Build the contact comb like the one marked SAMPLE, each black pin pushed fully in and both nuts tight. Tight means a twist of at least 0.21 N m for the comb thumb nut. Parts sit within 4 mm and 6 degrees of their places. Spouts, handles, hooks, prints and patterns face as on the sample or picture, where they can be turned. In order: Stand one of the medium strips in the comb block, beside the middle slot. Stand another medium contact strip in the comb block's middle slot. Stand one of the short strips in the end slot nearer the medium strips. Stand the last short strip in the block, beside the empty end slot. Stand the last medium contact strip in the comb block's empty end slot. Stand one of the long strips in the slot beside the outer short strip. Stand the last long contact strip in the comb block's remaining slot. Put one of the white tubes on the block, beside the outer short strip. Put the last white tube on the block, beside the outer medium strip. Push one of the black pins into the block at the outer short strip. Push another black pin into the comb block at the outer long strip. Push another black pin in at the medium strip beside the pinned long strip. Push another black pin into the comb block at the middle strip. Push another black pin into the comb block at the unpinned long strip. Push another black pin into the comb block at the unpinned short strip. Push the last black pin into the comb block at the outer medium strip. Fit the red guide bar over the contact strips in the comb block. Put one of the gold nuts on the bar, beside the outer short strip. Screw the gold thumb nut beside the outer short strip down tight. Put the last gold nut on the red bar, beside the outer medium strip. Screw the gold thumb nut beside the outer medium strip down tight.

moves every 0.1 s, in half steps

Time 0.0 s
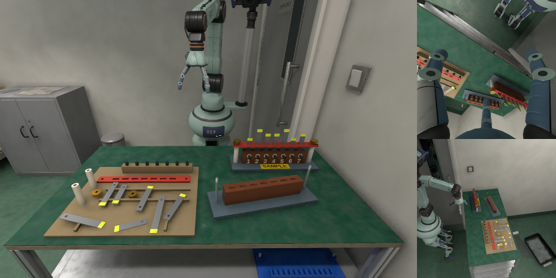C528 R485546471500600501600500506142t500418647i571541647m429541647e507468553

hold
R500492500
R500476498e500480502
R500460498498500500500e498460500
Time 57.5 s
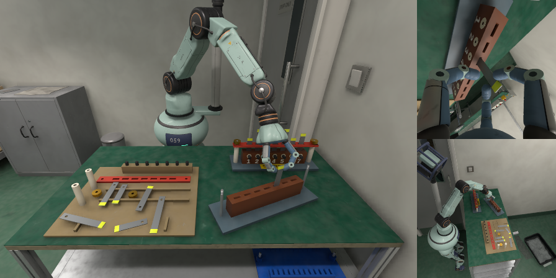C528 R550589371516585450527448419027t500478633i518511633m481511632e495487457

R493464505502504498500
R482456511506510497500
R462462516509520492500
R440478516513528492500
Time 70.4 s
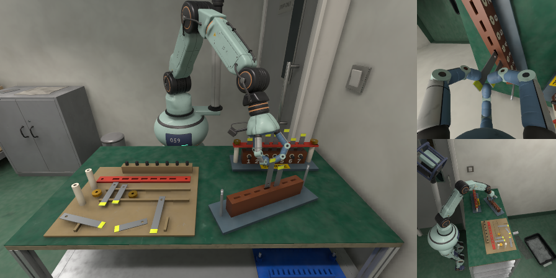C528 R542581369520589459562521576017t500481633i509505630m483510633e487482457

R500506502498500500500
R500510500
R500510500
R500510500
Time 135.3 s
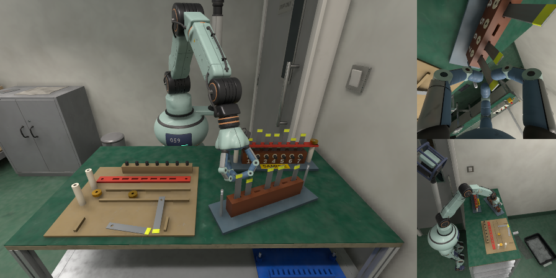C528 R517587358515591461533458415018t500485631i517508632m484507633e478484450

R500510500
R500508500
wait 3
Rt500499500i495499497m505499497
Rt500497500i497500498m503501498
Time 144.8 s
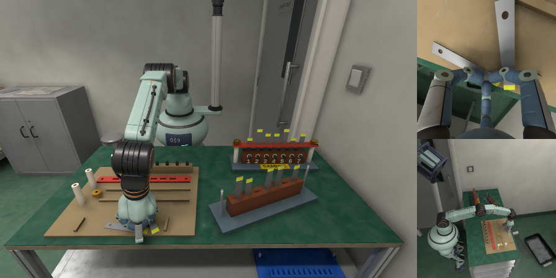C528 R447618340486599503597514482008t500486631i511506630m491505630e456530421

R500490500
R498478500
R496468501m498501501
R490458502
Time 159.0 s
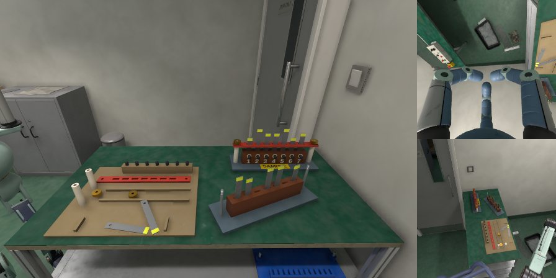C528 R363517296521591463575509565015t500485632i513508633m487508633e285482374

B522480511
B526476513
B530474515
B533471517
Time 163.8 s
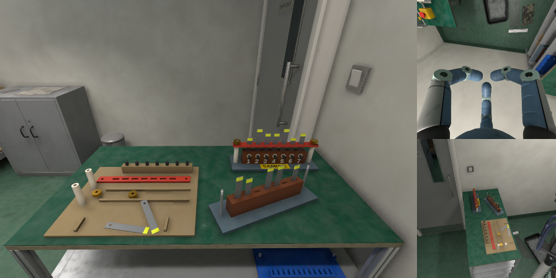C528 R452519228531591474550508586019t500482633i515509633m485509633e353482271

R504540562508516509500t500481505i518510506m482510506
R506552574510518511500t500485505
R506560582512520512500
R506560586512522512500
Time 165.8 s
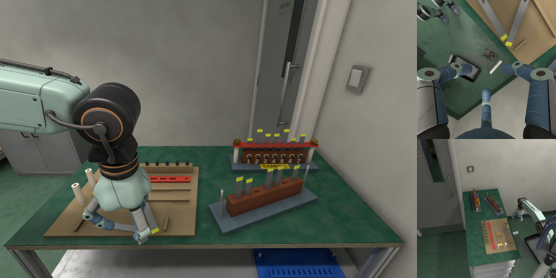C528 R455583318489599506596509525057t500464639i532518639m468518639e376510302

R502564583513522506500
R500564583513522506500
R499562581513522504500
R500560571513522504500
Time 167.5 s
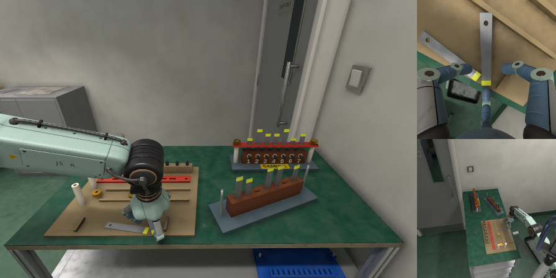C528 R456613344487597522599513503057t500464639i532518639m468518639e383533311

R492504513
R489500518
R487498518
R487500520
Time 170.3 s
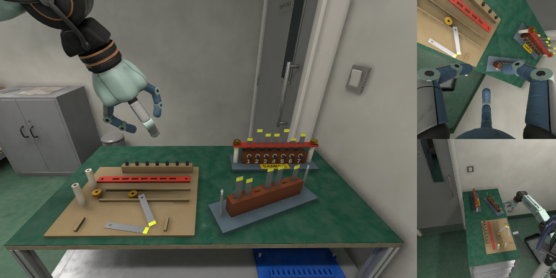C528 R462539350526591532596472501057t500464639i532518639m468518639e362490308

R506446499
R504468499502500498500
hold
hold
hold
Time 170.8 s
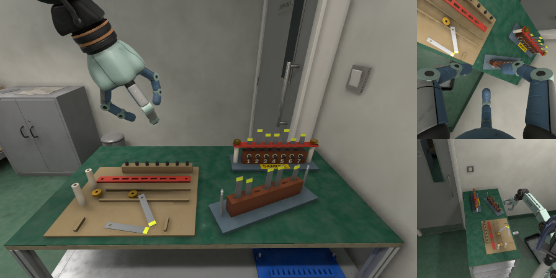C528 R462534350527590533596471501057t500464639i532518639m468518639e362490308

B499501500
B496503499
B492507497
B488511495
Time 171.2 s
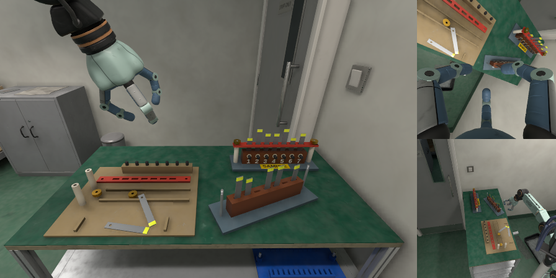C528 R462534350527590533596471500057t500464639i532518639m468518639e361490309

B484514493
B480517492
B477520491
B473524490
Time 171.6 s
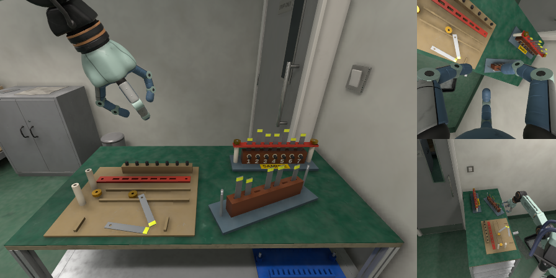C528 R457534356528590532596471498057t500464639i532518639m468518639e355490317

B470526488
B467529487
B465531486
B462533485
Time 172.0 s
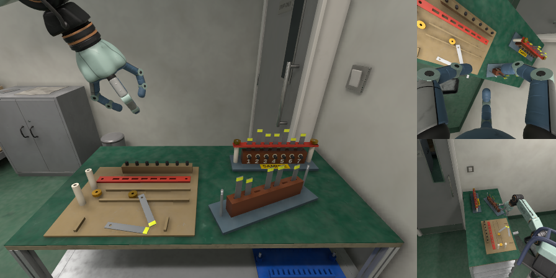C528 R449534365529590531595471494057t500464639i532518639m468518639e346490330

B460535484
B459537484
B457538483
B457538483
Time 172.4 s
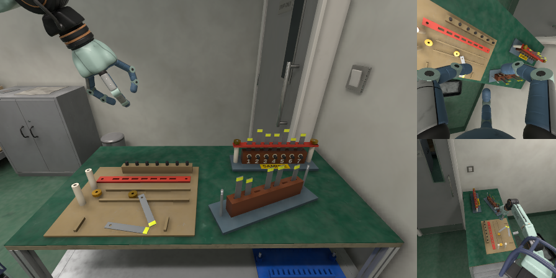C528 R439534378531590530595471490057t500464639i532518639m468518639e334490348

B456539483
B455540482
B456539482
B457538483
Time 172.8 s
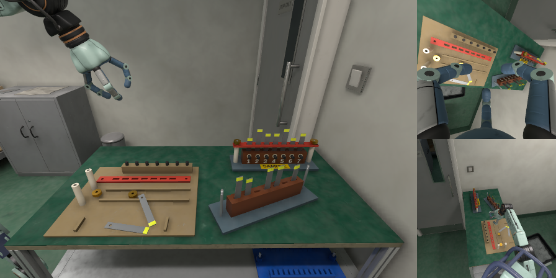C528 R428534394533590528594471484057t500464639i532518639m468518639e323490367

B457538483
B460536484
B461535484
B463533485
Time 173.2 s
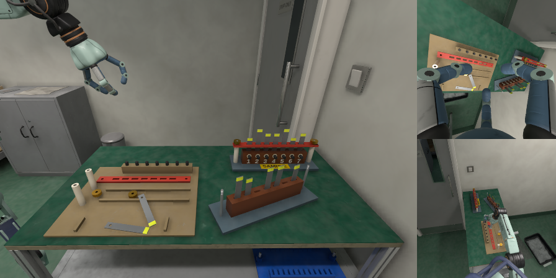C528 R421534406534590526593471480057t500464639i532518639m468518639e314490386

B465531486
B468528488
B471525489
B474523490
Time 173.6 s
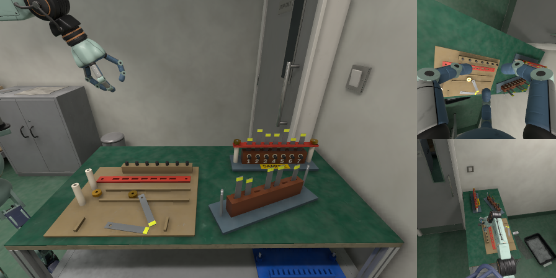C528 R414534417535590525593471476057t500464639i532518639m468518639e307490401

B477520491
B481517492
B484513494
B489510496
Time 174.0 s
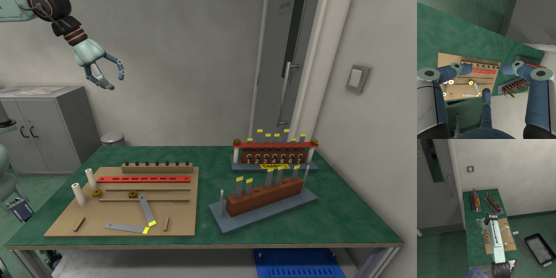C528 R411534423535590524592471474057t500464639i532518639m468518639e303490411

B493506497
B497503498
B499501499
B499502500
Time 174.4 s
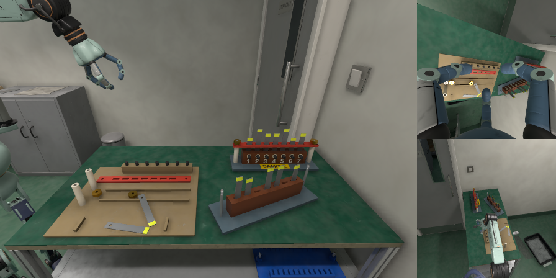C528 R411534424536590524592471473057t500464639i532518639m468518639e303490413

B499505499
B499508498
B498510497
B497511496
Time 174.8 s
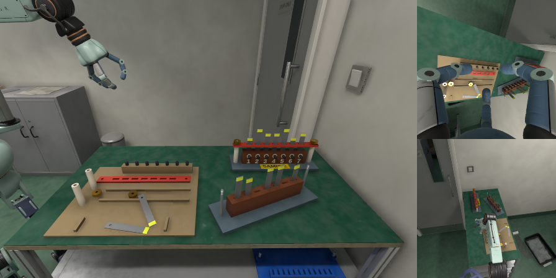C528 R412534426536590524592471473057t500464639i532518639m468518639e304490415

B497513496
B497515496
B497518495
B496520494
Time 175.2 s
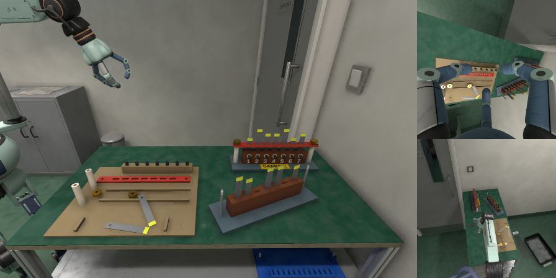C528 R414534431536590523591471471057t500464639i532518639m468518639e306490421

B496521493
B496523493
B495525493
B495526492
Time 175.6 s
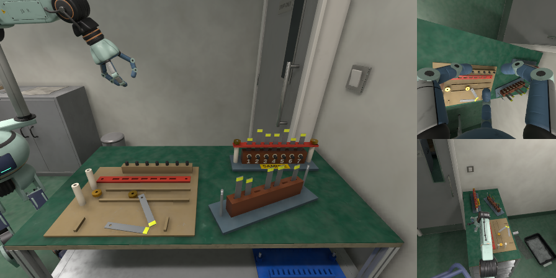C528 R419534437537590522591471469057t500464639i532518639m468518639e310490429

B495528491
B494530491
B494531491
B494532490
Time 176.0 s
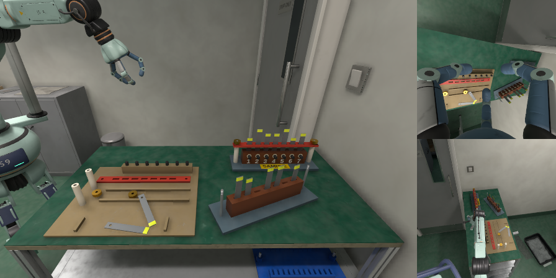C528 R424534444537590521590471467057t500464639i532518639m468518639e315490439

B494534490
B493535490
B493536489
B493537489
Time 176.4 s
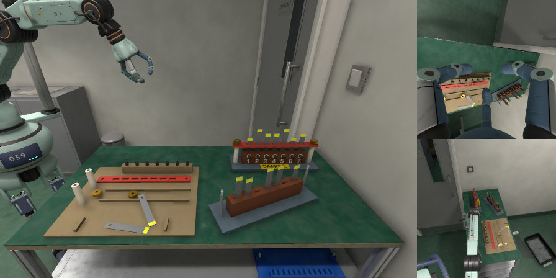C528 R430534453538590520589471464057t500464639i532518639m468518639e321490451

B493537489
B493538488
B493539488
B493540488
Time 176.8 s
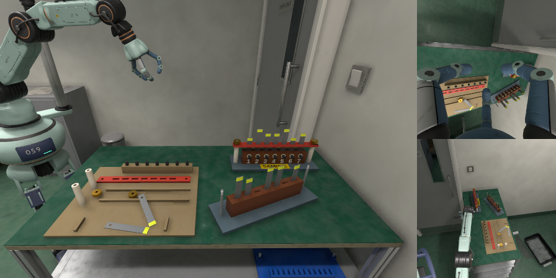C528 R438534461539590519587471461057t500464639i532518639m468518639e328490464

B492540488
B492540488
B492540488
B493540488
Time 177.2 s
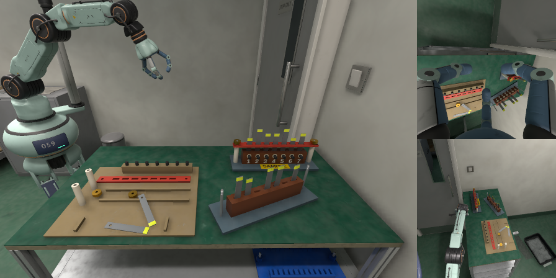C528 R446534471539590517586471458057t500464639i532518639m468518639e336490477

B493540488
B493540488
B492540488
B492539488
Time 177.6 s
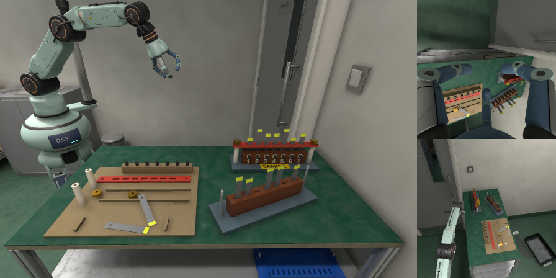C528 R454534480540590516584471454057t500464639i532518639m468518639e345490490

B493538488
B493538489
B493537489
B493536489
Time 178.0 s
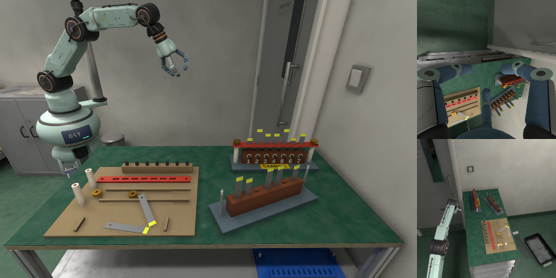C528 R462534488540590514582471451057t500464639i532518639m468518639e354490502

B494535490
B494534490
B494532490
B494531490
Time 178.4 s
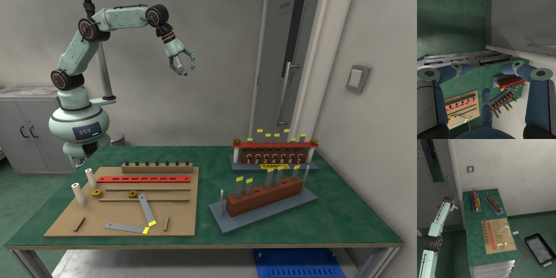C528 R470534494541590513581471449057t500464639i532518639m468518639e362490512

B494529491
B494528492
B495527492
B495525493
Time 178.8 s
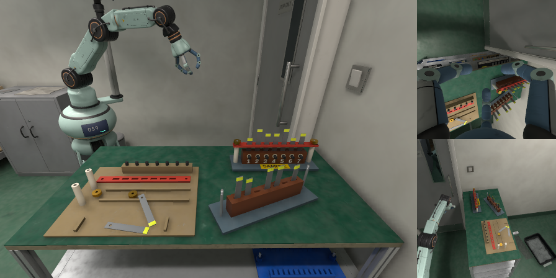C528 R476534500541590512580471447057t500464639i532518639m468518639e369490521

B496523493
B496522493
B496519494
B496517495
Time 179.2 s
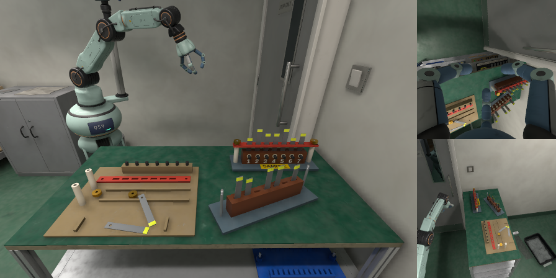C528 R481534504541590511579471445057t500464639i532518639m468518639e374490527

B497515496
B498514496
B498512496
B498509497
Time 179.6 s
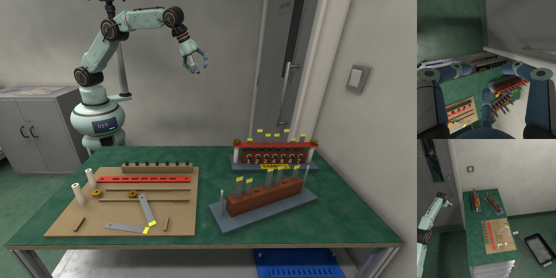C528 R484534507541590511578471444057t500464639i532518639m468518639e378490531

B498507498
B499505499
hold
B501501499
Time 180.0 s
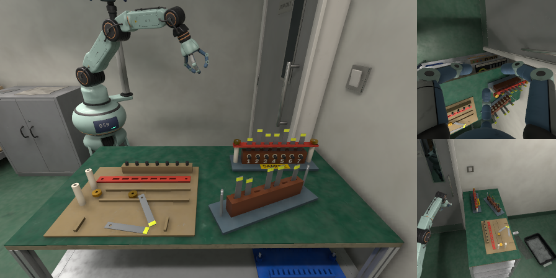C528 R485534508541590510578471444057t500464639i532518639m468518639e379490533

B502503498
B504506495
B507510492
B510514490
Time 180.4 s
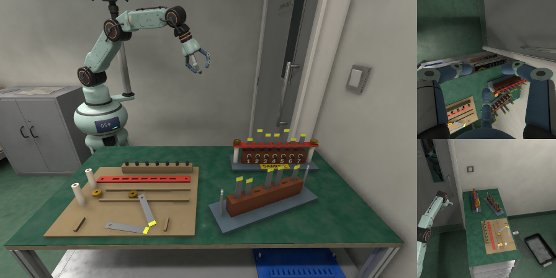C528 R488534505542590510577471443057t500464639i532518639m468518639e382490532

B513517488
B516519485
B518522482
B519525480
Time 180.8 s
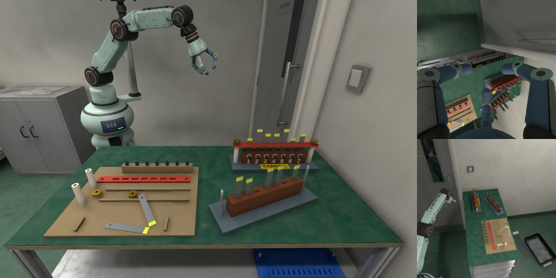C528 R495534497542590508574471440057t500464639i532518639m468518639e391490529

B522528478
B524530477
B526532475
B526533474
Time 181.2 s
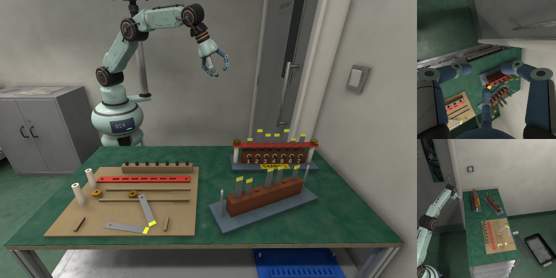C528 R509534483543590505569471434057t500464639i532518639m468518639e406490523

B527534473
B529536471
B531537470
B531538470
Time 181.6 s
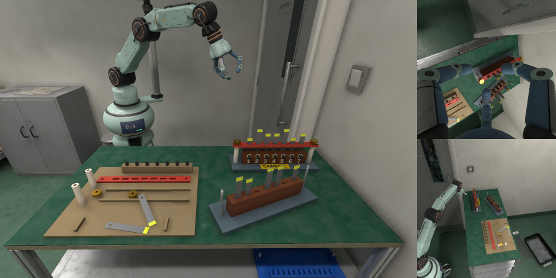C528 R522534466543590501563471428057t500464639i532518639m468518639e422490515

B531539470
B530537471
B529536471
B529536471
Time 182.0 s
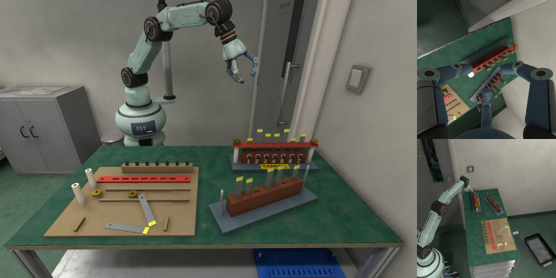C528 R533534447543590497556471423057t500464639i532518639m468518639e439490505

B528535472
B528535473
B526533475
B524530477
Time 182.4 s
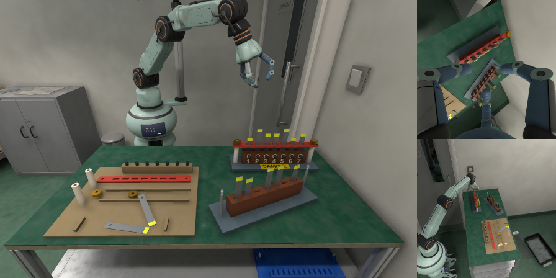C528 R543534430542590494550471418057t500464639i532518639m468518639e454490495

B522527478
B520525480
B518523482
B516520484
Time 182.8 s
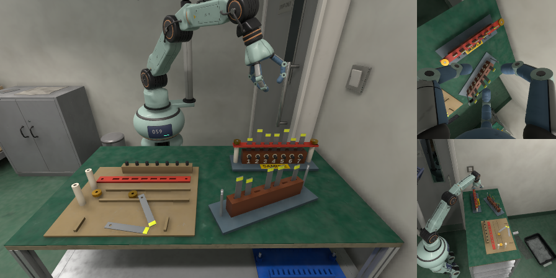C528 R549534416542590491545471416057t500464639i532518639m468518639e464490487

B513517487
B510513490
B508510492
B505507494
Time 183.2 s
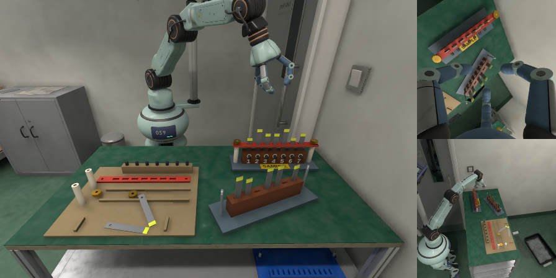C528 R551534409542590490542471414057t500464639i532518639m468518639e469490482

hold
hold
hold
hold
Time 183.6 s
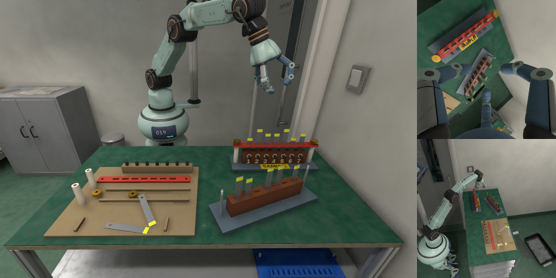C528 R551534409542590490542471414057t500464639i532518639m468518639e470490481

hold
hold
hold
hold
B503503497
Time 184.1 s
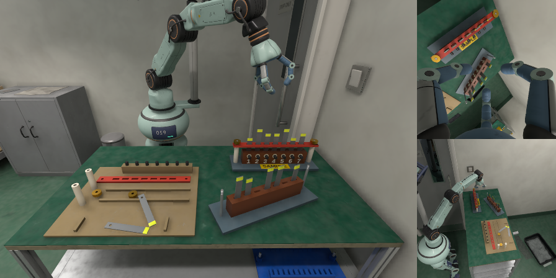C528 R551534409542590490542471414057t500464639i532518639m468518639e470490481

B510509492
B518516485
B526523478
B532527473
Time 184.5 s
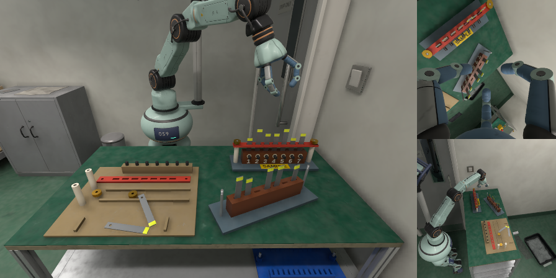C528 R552533401541590488539470413057t500464639i532518639m468518639e475490474

B535530470
B535530470
B533529472
B528525476
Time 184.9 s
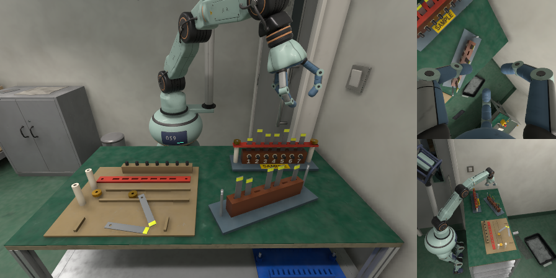C528 R556534374540590484530471409057t500464639i532518639m468518639e485490457

B522519481
B514512488
B506505495
hold
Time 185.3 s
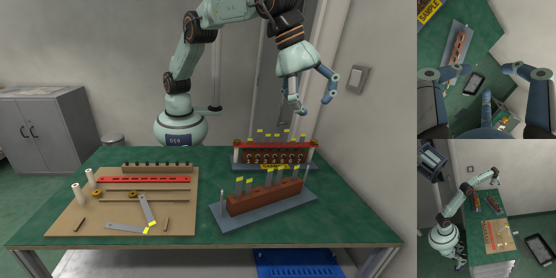C528 R557534363539590483527471408057t500464639i532518639m468518639e489490448

hold
hold
hold
hold
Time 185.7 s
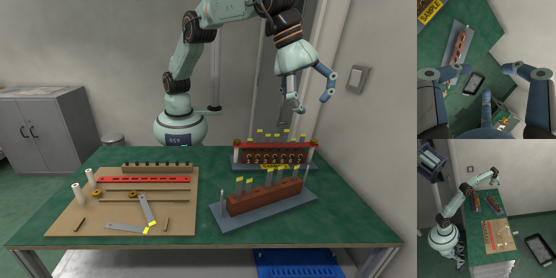C528 R556534364539590483527471408057t500464639i532518639m468518639e489490449

hold
hold
R479512497504500501500t500509495i490494494m510494494
R456528493509498505500t500512494
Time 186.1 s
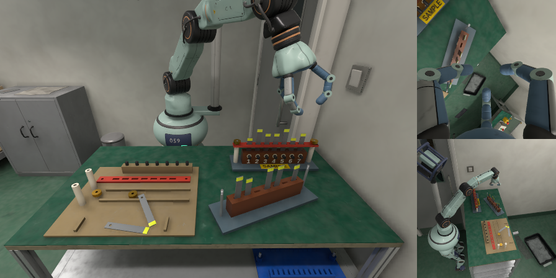C528 R553536364538591485527473408047t500468637i527516636m472516636e488490448

R434542491511496506500i491495495m509495495
R421552489514496510500i495497498m505497498
R413556488514496512500
R411560487516496512500t500501500
